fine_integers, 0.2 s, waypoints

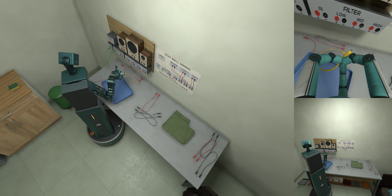R 154 -416 296, 41 -71 -57, -91 -34 -23, 0, tips 0 -10 138, 4 3 134, -9 5 138. Base. Camera -979 -355 1620, 50 -14 -86, -29 -96 0
15422,-41627,29628,19784,-15478,12173,28,0,-997,13751,433,250,13416,-896,517,13811,0,0,0

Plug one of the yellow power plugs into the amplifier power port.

16014,-41578,39093,19870,-14252,12385,274,0,502,12552,-966,-549,12118,1105,-683,11912,-2,1,-2
